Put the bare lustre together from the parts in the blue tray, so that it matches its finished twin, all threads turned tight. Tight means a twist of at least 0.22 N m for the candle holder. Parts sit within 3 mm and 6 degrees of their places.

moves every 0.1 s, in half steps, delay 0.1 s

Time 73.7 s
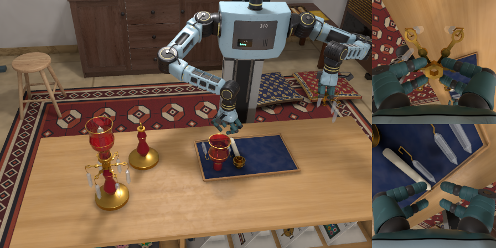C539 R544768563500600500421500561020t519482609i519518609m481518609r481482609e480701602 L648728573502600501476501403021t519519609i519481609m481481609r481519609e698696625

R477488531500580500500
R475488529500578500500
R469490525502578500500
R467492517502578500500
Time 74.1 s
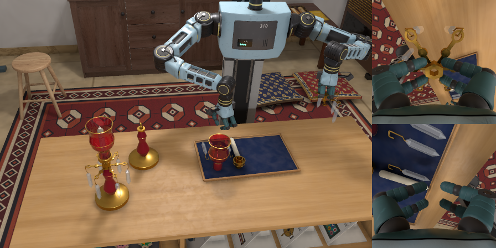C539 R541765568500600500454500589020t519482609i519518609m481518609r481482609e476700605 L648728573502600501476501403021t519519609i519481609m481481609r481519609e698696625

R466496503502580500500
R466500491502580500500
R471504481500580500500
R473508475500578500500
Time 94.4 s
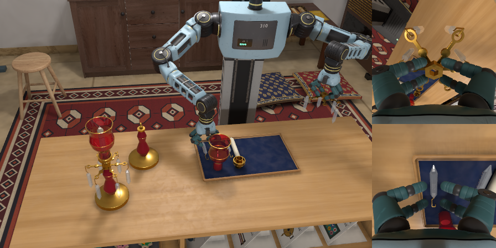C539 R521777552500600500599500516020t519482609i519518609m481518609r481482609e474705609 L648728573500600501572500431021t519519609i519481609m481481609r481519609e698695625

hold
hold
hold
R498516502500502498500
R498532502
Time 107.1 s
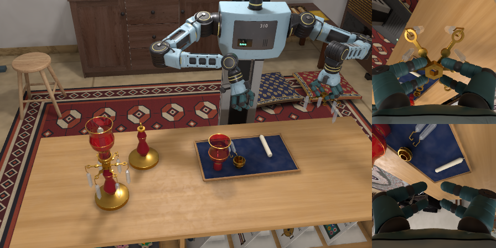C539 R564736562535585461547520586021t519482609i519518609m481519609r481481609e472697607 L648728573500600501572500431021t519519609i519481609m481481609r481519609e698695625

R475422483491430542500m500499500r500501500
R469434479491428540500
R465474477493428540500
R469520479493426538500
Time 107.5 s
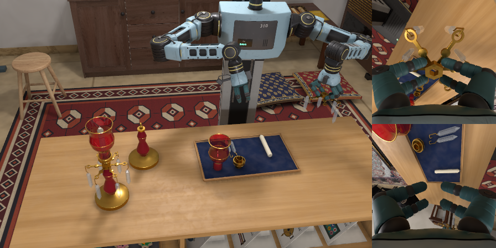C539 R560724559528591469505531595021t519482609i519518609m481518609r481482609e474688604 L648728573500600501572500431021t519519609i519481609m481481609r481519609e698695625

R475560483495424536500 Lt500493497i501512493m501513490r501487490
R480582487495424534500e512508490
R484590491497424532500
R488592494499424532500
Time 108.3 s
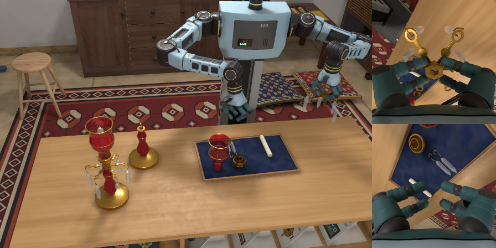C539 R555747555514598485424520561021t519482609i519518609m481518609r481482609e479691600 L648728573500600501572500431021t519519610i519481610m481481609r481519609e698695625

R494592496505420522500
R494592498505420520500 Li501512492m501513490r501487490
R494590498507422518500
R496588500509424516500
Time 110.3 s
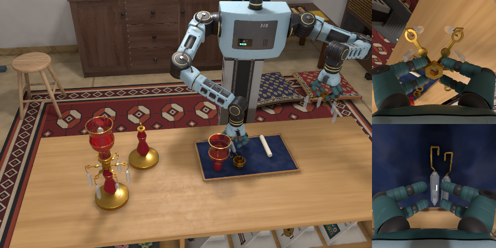C539 R553782554500600500401500486021t519482609i519518609m481518609r481482609e493703595 L648728573500600501572501431021t519519610i519481610m481481609r481519609e698695625

R508506502
R510508504
R510508504
R510506504
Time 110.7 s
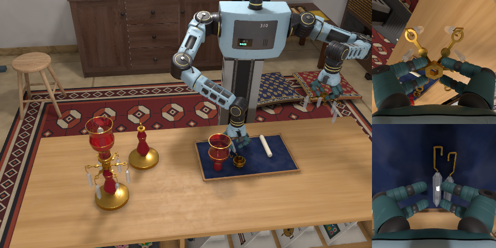C539 R555783554500600500401500486021t519482609i519518609m481518609r481482609e494704595 L648728573500600501572501431021t519519610i519481610m481481609r481519609e698695625

R512506502
R512506502
R514508504
R514510504
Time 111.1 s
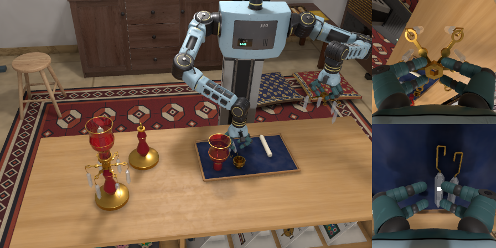C539 R557784555500600500401500486021t519482609i519518609m481518609r481482609e496704594 L648728573500600501572500431021t519519610i519481610m481481609r481519609e698695625

R516512505m500500501
R516510505i500500501
R516504505
R516502505
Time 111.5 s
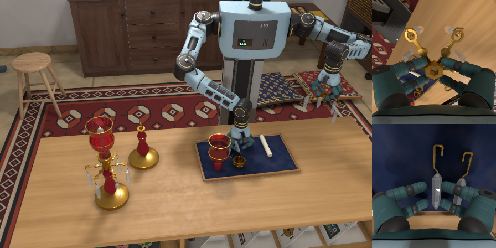C539 R559785555500600500401500486021t519482609i519518609m481518609r481482609e498705594 L648728573500600501572501431021t519519610i519481610m481481609r481519609e698695625

R514496504
R506480502
R488464502 Lt500492494i501512491m501512491r501487490
R454458500 Li501512491m501512491r501487490
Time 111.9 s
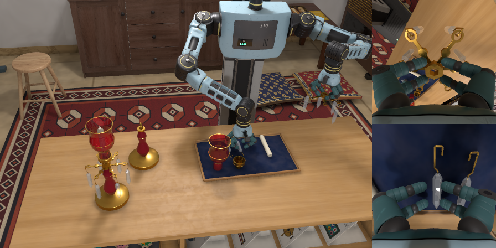C539 R561784555500600500401500486020t519482609i519518609m481518609r481482609e500705593 L648728573500600501572501431021t519519610i519481610m481481609r481519609e698695625

R428464500500498498500 Li501512492m501512492r501487491
R420474501 Lt500492495i501512491m501512492r501487491
R432484502500496500500
R456492502
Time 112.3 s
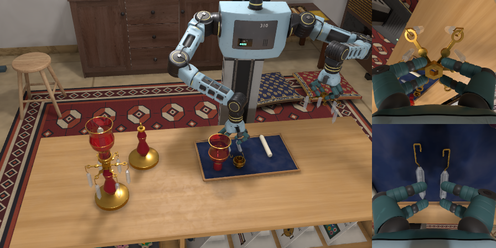C539 R551778555501600499401501485020t519482609i519518609m481518609r481482609e491701595 L648728573500600501572501431021t519519609i519481610m481481609r481519609e698695625

hold
hold
hold
hold
R496516500502502500500
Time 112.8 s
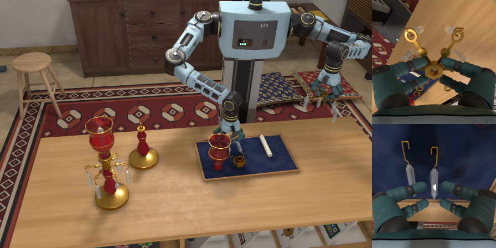C539 R547777555500600499401500484020t519482609i519518609m481518609r481482609e487700597 L648728573500600501572501431021t519519609i519481610m481481609r481519609e698695625

R494530500
R496544500
R496548500
R498544502
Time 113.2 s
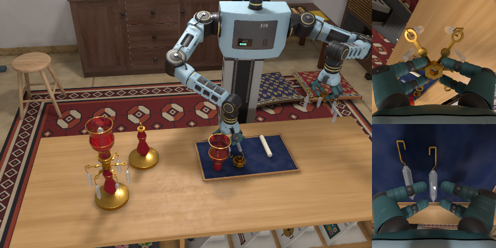C539 R547780555500600501401500485020t519482609i519518609m481518609r481482609e488702597 L648728573500600501572500431021t519519609i519481610m481481609r481519609e698695625

R498534502
R500522502
hold
hold
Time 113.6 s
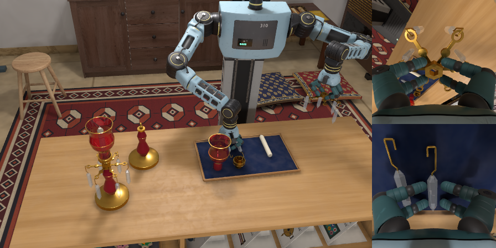C539 R547786555500600501401500485020t519482609i519518609m481518609r481482609e489704597 L648728573500600501572500431021t519519609i519481610m481481609r481519609e698695625

Rt500505500i500495500m500495500r500505500 Li501513491m501512492r501487491
Li501513491m501512492r501487491
Li501513491m501512492r501487492
R498506502t500501500i500500501m500500501r500500501 Li501513491m501512492r501487492
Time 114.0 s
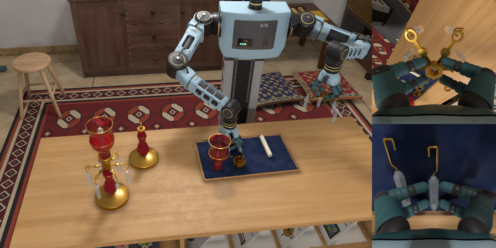C539 R547786555500600500401500485014t519485609i519515608m481515608r481485608e490704597 L648728573500600501572501431021t519519609i519481610m481481609r481519609e698695625

Rt500501499i500498499m500498499r500502499 Li501513491m501512492r501487492
Rt500502499i500497498m500497498r500503498 Li501513491m501512492r501487492
Li501513491m501512492r501487492
Li501513491m501512492r501487492
Li501513491m501512492r501487492
Li501513491m501512492r501487492
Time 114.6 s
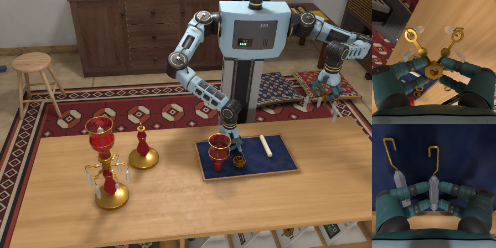C539 R547786555500600500401500485012t519486608i519514608m481514608r481486608e490704597 L648728573500600501572501431021t519519609i519481610m481481609r481519609e698695625

Li501513491m501512492r501487492
Li501513491m501512492r501487492
Li501513490m501512492r501488491
R498498502 Li501513490m501512492r501488491
R498484502 Li501513490m501512492r501488491
R500466502498496496500 Li501513491m501512493r501488492
R504444502496490488500e472466503 Li501513491m501512493r501488492
R516430505493482478500 Li501513490m501512492r501488491
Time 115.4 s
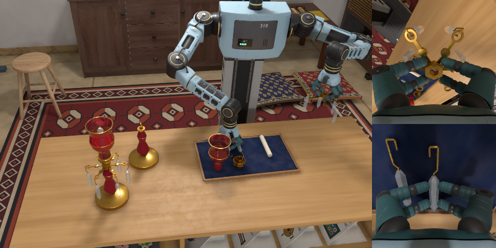C539 R547784555501600500401501484012t519486609i519514608m481514608r481486608e489704597 L648728573500600501572501431021t519519609i519481610m481481609r481519609e698695625

R532418507489474468500 Li501513490m501512492r501488492
R556412508483466457500 Li501513490m501512492r501488492
R580410509478460449500 Li501513490m501512492r501488492
R602414510472458445500
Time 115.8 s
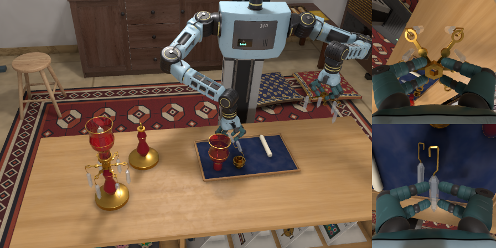C539 R552772555516599496405514472012t519486609i519514608m481514608r481486608e482699600 L648728573500600501572501431021t519519609i519481610m481481609r481519609e698695625

R616420512468456443500
R624428512464458441500
R630434513460458441500
R634440511456460442500
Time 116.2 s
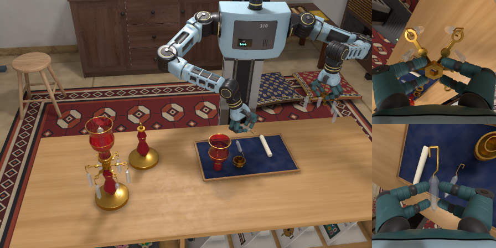C539 R570759556546588488422533447012t519486609i519514608m481514608r481486608e479699602 L648728573500600501572501431021t519519609i519481610m481481609r481519609e698695625

R636444509452464442500
R638452509448468444500t500501499
R640456507446470444500
R642460507442474444500e565550484 Li501513490m501512492r501488492
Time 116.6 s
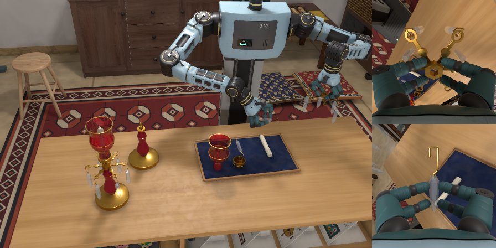C539 R592749557573566481446538425012t519486609i519514608m481514608r481486608e483705601 L648728573500600501572501431021t519519609i519481610m481481609r481519609e698695625

R644464503440478444500e579548483 Li501513490m501512492r501488492
R642468501440482446500e591542479 Li501513490m501512492r501488492
R636476499442486450500e603520472 Li501513490m501512492r501488492
R624482496446492454500e609504468 Li501513490m501512492r501488492
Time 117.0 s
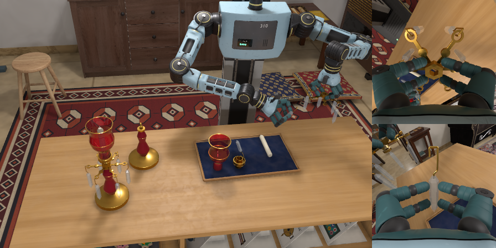C539 R615742557591535477467524409012t519486608i519514608m481514608r481486608e495712598 L648728573500600501572500431021t519519609i519481610m481481609r481519609e698695625

R608488494451494460500e609498474 Li501513490m501512492r501488492
R588494491461498469500e599502483 Li501513490m501512492r501488492
R570498490473500479500e586502491 Li501513490m501512492r501488492
R550500492484500487500e564502496 Lt500492494i501513489m501512492r501488492
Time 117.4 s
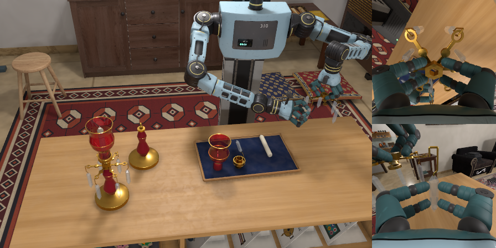C539 R634739556597507475475505403012t519486608i519514608m481514608r481486608e511713594 L648728573500600501572500431021t519519609i519481610m481481609r481519609e698695625

R530500495 Li501513489m501512492r501488492
Li501513490m501512493r501488493
Lt500492495i501513490m501512492r501488492
Li501513490m501512492r501488492
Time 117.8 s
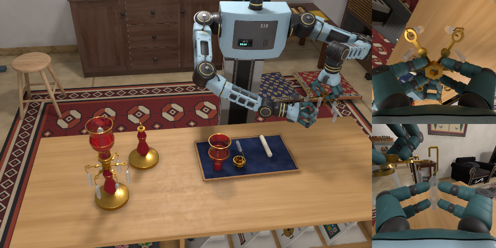C539 R640739555597500475475500403012t519486608i519514608m481514608r481486608e519713593 L648728573500600501572501431021t519519609i519481609m481481609r481519609e698695625

Li501513490m501512492r501488492
R500502502 Li501513490m501512492r501488492
R510502502 Li501513490m501512492r501488492
R522504503498500498500 Li501513490m501512492r501488492
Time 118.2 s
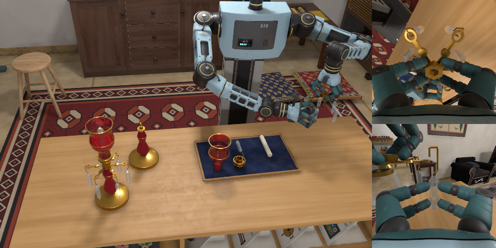C539 R641739555597500475475500403012t519486608i519514608m481514608r481486608e520713594 L648728573500600501572501431021t519519609i519481609m481481609r481519609e698695625

R530504503 Li501513490m501512492r501488492
R532504503498500496500 Li501513490m501512492r501488492
R526502505 Li501513490m501512492r501488492
R520504503 Li501513490m501512492r501488492
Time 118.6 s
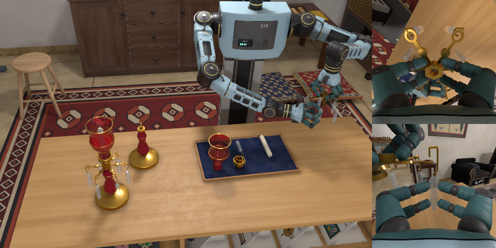C539 R645739555597499475475500403012t519486608i519514608m481514608r481486608e524714594 L648728573500600501572501431021t519519609i519481609m481481609r481519609e698695625

R510504502 Li501513490m501512492r501488492
R504506502 Li501513490m501512492r501488492
R500512502 Li501513490m501512492r501488492
R498516502 Li501513490m501512492r501488492
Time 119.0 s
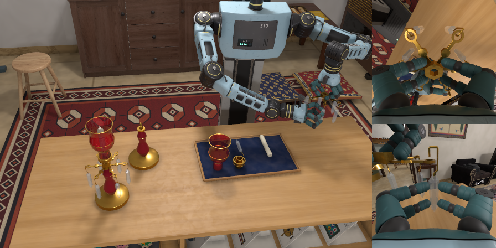C539 R647740555597498475475500403012t519486608i519514608m481514608r481486608e527714594 L648728573500600501572501431021t519519609i519481609m481481609r481519609e698695625

R498518502 Li501513490m501512492r501488492
R498516502 Li501513490m501512492r501488492
R498512502 Li501513490m501512492r501488492
R498508502 Li501513490m501512492r501488492
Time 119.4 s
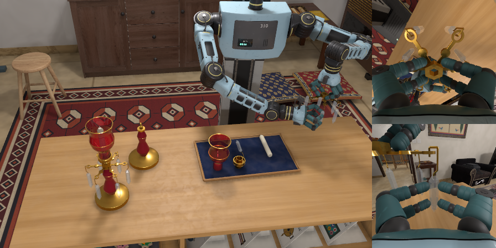C539 R647742555597498475475500403012t519486608i519514608m481514608r481486608e528715595 L648728573500600501572501431021t519519609i519481609m481481609r481519609e698695625

Li501513490m501512492r501488492
Li501513490m501512492r501488492
Rt500502498 Li501513490m501512492r501488492
R500502502 Li501513490m501512492r501488492
Li501513490m501512492r501488492
Rt500501499 Li501513490m501512492r501488492
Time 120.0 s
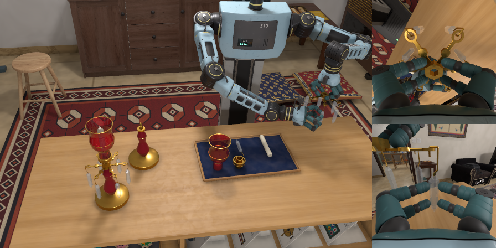C539 R647743555597498475475500403011t519486607i519514608m481514608r481486608e529715595 L648728573500600501572501431021t519519609i519481609m481481609r481519609e698695625

Li501513490m501512492r501488492
Rt500501500i500499499m500499499r500502499 Li501513490m501512492r501488492
Rt500501500i500501500m500501500r500501500 Li501513490m501512492r501488492
Rt500498500i500502500m500502500r500498500 Li501513490m501512492r501488492
Rt500496500i500504500m500504500r500495500 Li501513490m501512492r501488492
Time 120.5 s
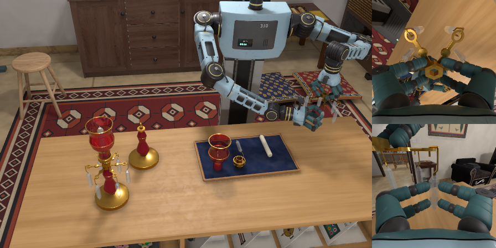C539 R648743555597498475475500403012t519486608i519514608m481514608r481486608e529715595 L648728573500600501572501431021t519519609i519481609m481481609r481519609e698695625

Rt500494500i500505500m500505500r500494500 Li501513490m501512492r501488492
Rt500495501 Li501513490m501512492r501488492
Ri500503501m500503501 Li501513490m501512492r501488492
Rt500498501r500498501 Li501513490m501512492r501488492
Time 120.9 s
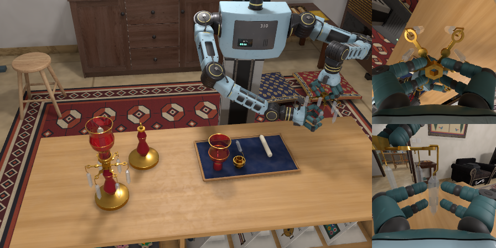C539 R648743555597498475475500403022t519481608i519519608m481519608r481481608e529715595 L648728573500600501572501431021t519519609i519481609m481481609r481519609e698695625

R488500506 Li501513490m501512492r501488492
R470500509i500501500m500501500 Li501513490m501512492r501488492
R443502514506500504500 Li501513490m501512492r501488492
R419506515518502515500 Li501513490m501512492r501488492
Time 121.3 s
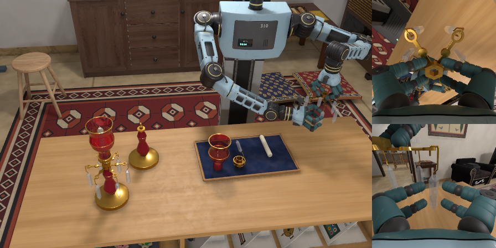C539 R646743555597498475475500403025t519479609i519520609m481520609r481479609e527715595 L648728573500600501572501431021t519519609i519481609m481481609r481519609e698695625

R401508515533504525500 Li501513490m501512492r501488492
R389512514549504538500 Li501513490m501512492r501488492
R382516512557506544500 Li501513490m501512492r501488492
R376520510560510548500e401514535 Li501513490m501512492r501488492
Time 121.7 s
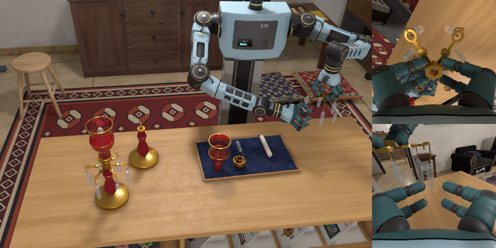C539 R633745557595513473472511405026t519479609i519521609m481521609r481479609e511717596 L648728573500600501572501431021t519519609i519481609m481481609r481519609e698695625

R374524506560514550500t500501500i500498499m500499499r500502499 Li501513490m501512492r501488492
R372526500560520554500t500502499i500496498m500496498r500505498 Li501513490m501512492r501488492
R374530496558526554500t500501500i500499500m500499500r500501499 Li501513490m501512492r501488492
R376532496556530556500t500502499i500497499m500497499r500503499 Li501513490m501512492r501488492
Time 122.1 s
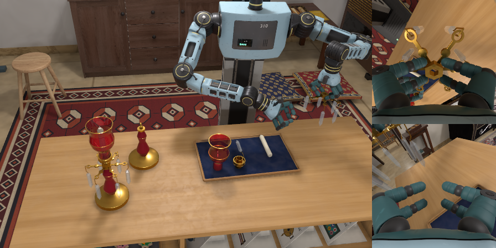C539 R613749558586546477460532414023t519480609i519520608m481520608r481481609e496718601 L648728573500600501572501431021t519519609i519481609m481481609r481519609e698696625

R378534496554532556500t500500501i500500501m500500501r500500501 Li501513490m501512492r501488492
R378536496552536556500t500502499i500497499m500497499r500503499 Li501513490m501512492r501488492
R380540496548538558500t500500501i500499500m500500501r500501500 Li501513490m501512492r501488492
R380544494544542560500t500502499i500497499m500497499r500503499 Li501513490m501512492r501488492
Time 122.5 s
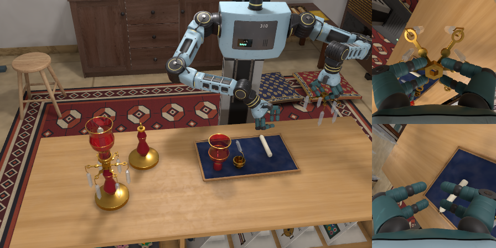C539 R594755557565574483437540434020t519481608i519518608m481518608r481483608e489712600 L648728573500600501572501431021t519519609i519481609m481481609r481519609e698696625

R382548494540544561500t500500501i500501501m500501501r500499501 Li501513490m501512492r501488492
R384552492538548561500 Li501513490m501512492r501488492
R392556492532548561500 Li501513490m501512492r501488492
R404562493528546559500 Li501513490m501512492r501488492
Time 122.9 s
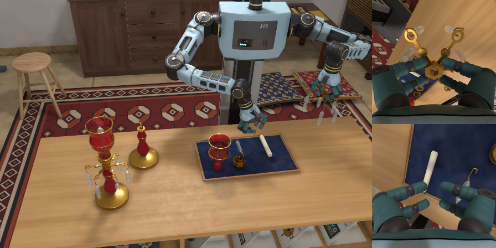C539 R574762556535593490413528459019t519482609i519517608m481517608r481483608e488707599 L648728573500600501572501431021t519519609i519481609m481481609r481519609e698696625

R424566495520540553500 Li501513490m501512492r501488492
R450568498513530540500 Li501513490m501512492r501488492
R472556499507520526500 Li501513490m501512492r501488492
R488536502 Li501513490m501512492r501488492
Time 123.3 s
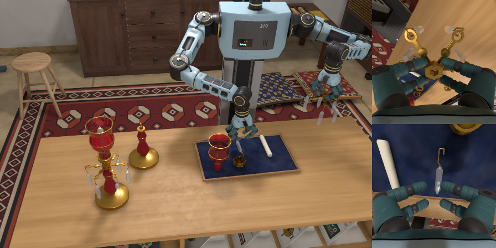C539 R561772555506600499402506482020t519482609i519518609m481518609r481483609e493706596 L648728573500600501572500431021t519519609i519481609m481481609r481519609e698696625

Li501513490m501512492r501488492
Li501513490m501512492r501488492
Li501513491m501512493r501488492
Li501513491m501512493r501488492
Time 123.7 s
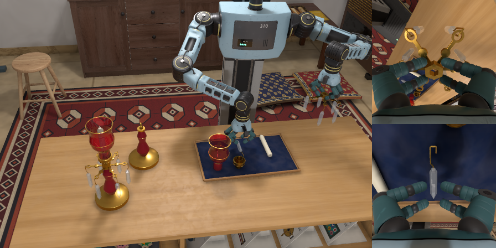C539 R559777555500600500401500487020t519482609i519518609m481518609r481483609e496708595 L648728573500600501572501431021t519519609i519481609m481481609r481519609e698695625

Li501513490m501512492r501488492
Li501513490m501512492r501488492
Li501513490m501512492r501488492
Li501513490m501512492r501488492
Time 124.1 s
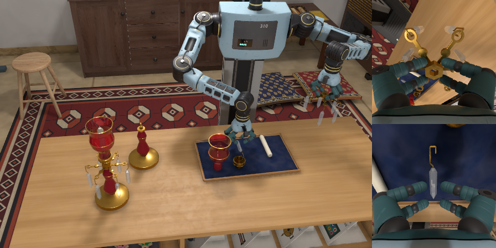C539 R559777555500600500401500487020t519482609i519518609m481518609r481483609e496708595 L648728573500600501572501431021t519519609i519481609m481481609r481519609e698696625

Li501513490m501512492r501488492
R500510500 Li501513490m501512492r501488492
R500524500 Li501513490m501512492r501488492
R502538500 Li501513490m501512492r501488492
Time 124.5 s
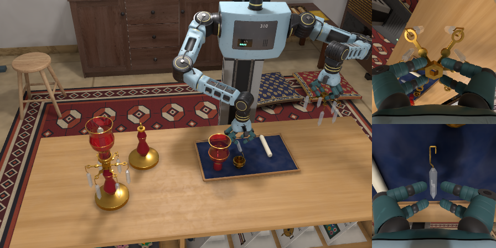C539 R559777555500600500401500487020t519482609i519518609m481518609r481483609e496708595 L648728573500600501572501431021t519519609i519481609m481481609r481519609e698696625

R500548500 Li501513491m501512492r501488492
R500546502 Li501513491m501512492r501488492
R500540502 Li501513490m501512492r501488492
R498530502 Li501513490m501512492r501488492
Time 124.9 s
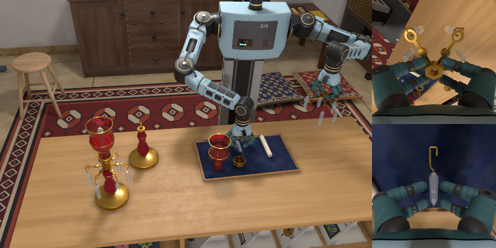C539 R560783555500600500401500487020t519482609i519518609m481518609r481483609e498710596 L648728573500600501572501431021t519519609i519481609m481481609r481519609e698696625

Li501513491m501512492r501488492
Li501513491m501512492r501488492
Li501513491m501512492r501488492
Rt500505501i500495501m500496501r500504501 Li501513491m501512492r501488492
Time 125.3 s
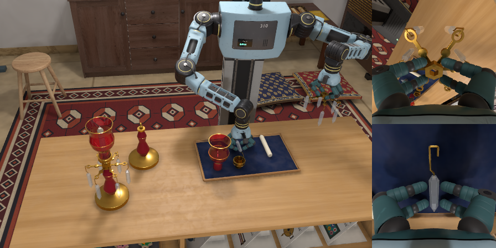C539 R560786555500600500401500487020t519482609i519518609m481518608r481483608e499711596 L648728573500600501572500431021t519519609i519481609m481481609r481519609e698695625

Li501513491m501512492r501488492
Rm500496501r500504501 Li501513491m501512492r501488492
Rt500499500i500501500m500495500r500505500 Li501513491m501512492r501488492
Rt500501499i500498499m500498499r500502499 Li501513491m501512492r501488492
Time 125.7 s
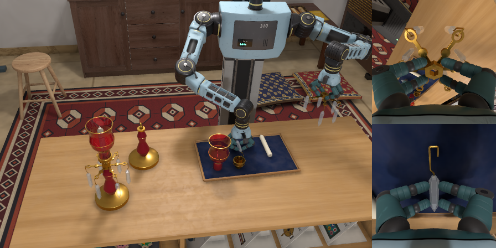C539 R560786555500600500401500487012t519486609i519515609m481515609r481486609e499711596 L648728573500600501572501431021t519519609i519481609m481481609r481519609e698696625

Rt500503498i500496497m500497498r500503498 Li501513491m501512492r501488492
Li501513491m501512492r501488492
Rr500503498 Li501513491m501512492r501488492
Li501513491m501512492r501488492
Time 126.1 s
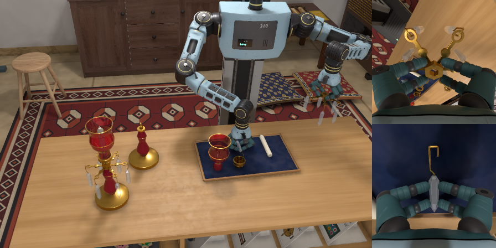C539 R560786555500600500401500487011t519487608i519514608m481514608r481486608e499711596 L648728573500600501572501431021t519519609i519481609m481481609r481519609e698696625

Rt500502499 Li501513491m501512492r501488492
Li501513491m501512492r501488492
Li501513491m501512492r501488492
R498504502 Li501513491m501512492r501488492
R498492502 L498500502500504500500i501513491m501512492r501488492
R498478502500500498500 L498500502500508500500i501513491m501512492r501488492
R498460502502496488500 L498500502500514500500i501513491m501512492r501488492
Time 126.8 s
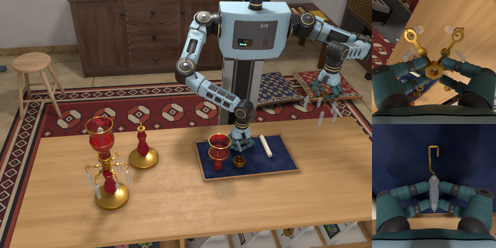C539 R560786555500600500401500487011t519487608i519514608m481514608r481486608e499711596 L648728573500600501572501430021t519519609i519481609m481481609r481519609e698696625

R500446504505490476500 L498498504500520500500i501513491m501512492r501488492
R506438510507482460500i500497499m500497498 L498498504500526500500i501513491m501512492r501488492
R515432517508476446500t500502500i500498500m500497499r500502500 L498498504498530500500i501513491m501512492r501488492
R529428527506470434500i500498500r500502500 L498500502498536500500i501513491m501512492r501488492
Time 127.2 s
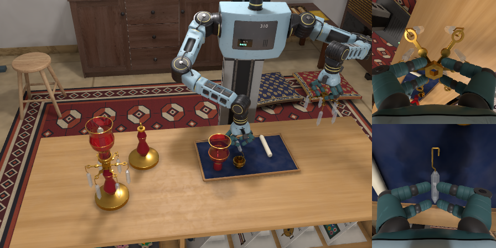C539 R561779555510599502402510483007t519488608i519511607m481512607r481489607e493709597 L648728573500600501565501424021t519519609i519481609m481481609r481519609e698695625

R533438527504472440500t500503501i500497502m500497502r500503502 L498500502498534498500i501513491m501512492r501488492
R523458521501482458500t500504501i500497502m500497502r500503502 Li501513491m501512492r501488492
R512480510501490478500t500504501i500497502m500497502r500503502 Li501513491m501512492r501488492
Rt500504501i500496501m500496501r500504501 L500500502500504500500i501513491m501512492r501488492
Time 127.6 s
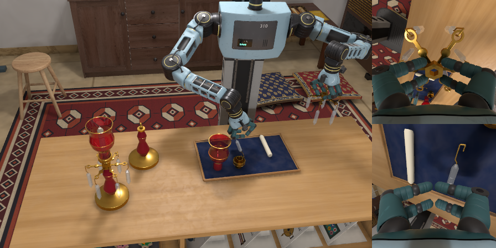C539 R566769559539592508413539470001t519491608i519509608m481509608r481491608e485709602 L648728573501600500550500414021t519519609i519481609m481481609r481519609e699695625

Rt500500501i500499500m500499500r500501500 Li501513491m501512492r501488492
Rt500502499i500497498m500497498r500503498 Li501513491m501512492r501488492
Ri500497498m500497498r500503498 Li501513491m501512492r501488492
Li501513491m501512492r501488492
